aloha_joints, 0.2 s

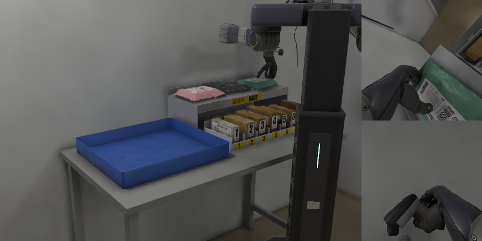R joints 26 71 -49 90 74 -32 45, 578 49 1374, 13 95 -29, 82 6 57, 37, tips 15 17 124, 21 69 125, 3 70 125, -13 69 122, -28 67 109. L joints 28 89 -97 68 79 -68 -12, 602 180 1004, -6 48 -87, -63 66 41, 74, tips 15 -2 125, 21 -92 124, 4 -91 125, -13 -91 121, -27 -91 108. Torso joints 656. Base. Camera -1645 283 1461, 94 15 -30, 16 -99 -1
[0.496, 1.548, -1.688, 1.190, 1.373, -1.186, -0.216, 0.77, 0.015, -0.002, 0.125, 0.021, -0.092, 0.124, 0.004, -0.091, 0.125, -0.013, -0.091, 0.121, -0.027, -0.091, 0.108, 0.451, 1.243, -0.861, 1.574, 1.291, -0.555, 0.780, 0.39, 0.015, 0.017, 0.124, 0.021, 0.069, 0.125, 0.003, 0.070, 0.125, -0.013, 0.069, 0.122, -0.028, 0.067, 0.109, 0.656, 0.000, 0.000, 0.000]

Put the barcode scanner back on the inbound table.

[0.459, 1.545, -1.682, 1.143, 1.377, -1.192, -0.228, 0.79, 0.015, -0.003, 0.125, 0.021, -0.095, 0.124, 0.004, -0.092, 0.125, -0.013, -0.091, 0.121, -0.027, -0.093, 0.108, 0.451, 1.244, -0.860, 1.573, 1.292, -0.556, 0.780, 0.23, 0.016, 0.046, 0.116, 0.021, 0.053, 0.120, 0.004, 0.062, 0.123, -0.012, 0.065, 0.121, -0.028, 0.067, 0.109, 0.656, 0.000, 0.000, 0.000]
